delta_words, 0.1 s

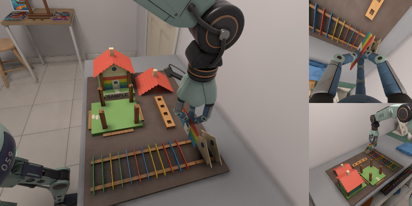R 129 332 287, 9 100 2, 96 -10 27, 0, tips 0 -8 146, 5 4 145, -5 4 146. Base. Camera 1320, 6 70 71, 100 -8 0

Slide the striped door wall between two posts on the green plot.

R left 43 up 20 away 19 tipleft 1 open 28t500524484i472483476m527483476
